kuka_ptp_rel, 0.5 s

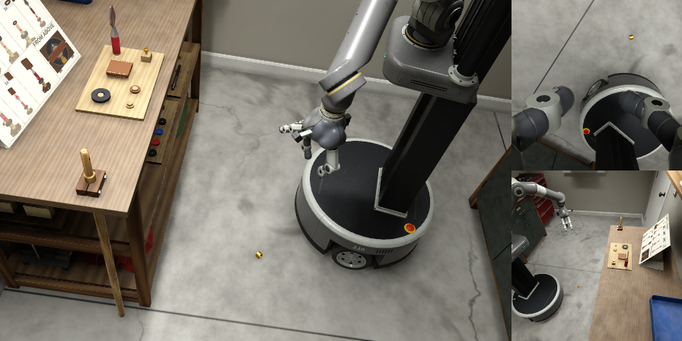R joints -51 40 22 89 -35 64 109, 300 561 943, 0 0 -100, 67 -74 0, 42, tips 0 -33 176, 30 125 157, 0 32 178, -30 125 157. Torso joints 755. Base. Camera 356 1438 1914, 7 -63 -77, -96 -25 12

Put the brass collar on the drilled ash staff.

PTP_REL {A1 0.04, A2 0.52, A3 0.05, A4 0.31, A5 -0.12, A6 -0.89, A7 0.59}
SET_torso({t1 -42.7})
